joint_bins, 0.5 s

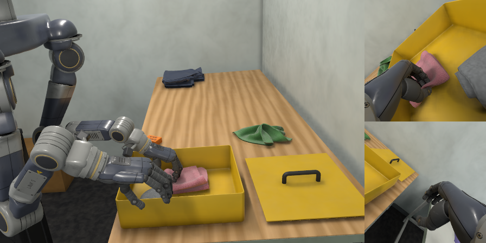R joints 57 9 -28 125 39 -84 -28, 444 -271 210, 33 9 -94, 91 23 34, 44, tips 15 17 124, 21 77 125, 4 76 125, -13 77 122, -27 79 109. L joints 34 -19 -49 109 -30 -52 22, 416 97 29, 16 1 -99, -98 -8 -16, 9, tips 15 -35 124, 21 -60 125, 4 -59 125, -13 -57 122, -28 -58 109. Torso joints 626. Base. Camera 610 -880 639, -13 92 -38, 99 11 -8

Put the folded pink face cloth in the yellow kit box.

128 128 128 128 128 128 128 117 128 128 128 128 128 128 128 128 128 128 128 128 128 128 128 127 126 128 131 128 124 126 87 127 136 128 128 118 128 128 119 128 128 122 128 129 121 128 128 128 128 128
